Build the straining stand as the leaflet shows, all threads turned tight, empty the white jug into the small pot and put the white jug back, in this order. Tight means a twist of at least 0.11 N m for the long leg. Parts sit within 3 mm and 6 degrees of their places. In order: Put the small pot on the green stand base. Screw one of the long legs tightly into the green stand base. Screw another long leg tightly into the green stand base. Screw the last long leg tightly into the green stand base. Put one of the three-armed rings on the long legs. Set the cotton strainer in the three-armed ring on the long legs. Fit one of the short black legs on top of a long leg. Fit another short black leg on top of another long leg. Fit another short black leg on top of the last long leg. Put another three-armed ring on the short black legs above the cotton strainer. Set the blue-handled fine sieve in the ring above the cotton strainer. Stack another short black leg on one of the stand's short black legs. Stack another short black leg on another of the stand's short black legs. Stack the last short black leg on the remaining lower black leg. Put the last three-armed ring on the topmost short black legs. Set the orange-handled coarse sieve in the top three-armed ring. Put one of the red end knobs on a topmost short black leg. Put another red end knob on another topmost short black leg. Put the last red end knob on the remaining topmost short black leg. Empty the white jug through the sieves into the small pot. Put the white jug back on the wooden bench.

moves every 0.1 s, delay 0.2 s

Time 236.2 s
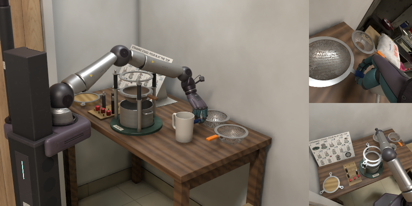C521 R557716754496600507564508424016t515532624i523564626m506563625r490540561l479539556e461632740

R491449497504483496500
R487439498503477497500t502523491l500501498
R482432497502471499500t502524491i499486495r499501498l500501498
R478428496501467499500
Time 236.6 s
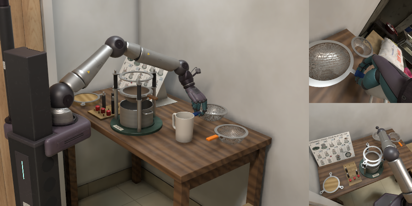C521 R556705753499599511573508432016t515532624i523563625m506563624r490541558l479540553e455619738

R473428495501464500500
R468430495501463500500r500502499l500501499
R463433495500463500500
R457436495500463500500
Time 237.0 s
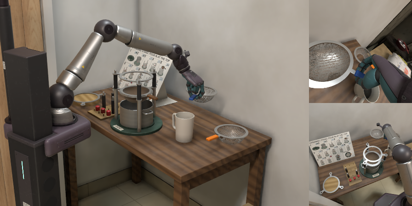C521 R549682753496599512592508463016t515532624i524563625m506563624r490542556l478541551e445599726

R451442496500462500500
R445449495500462500500
R440460496500463500500
R436472496501465500500
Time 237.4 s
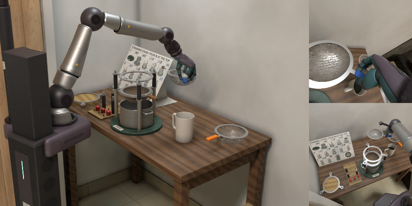C521 R535660751491599509600508505016t515532624i524563625m506563624r490543556l478542551e434584707

R436486497501469501500
R440499498500474501500
R448509498500480501500
R458516499500486501500
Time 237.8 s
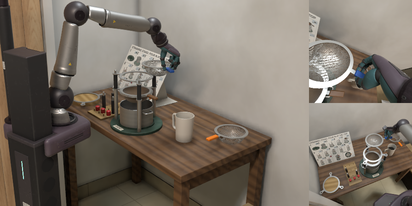C521 R514649750489599505589508545016t515532624i524563625m506563624r490543556l478542551e420576693

R470517499501491501500
R481515499
R489511499
hold
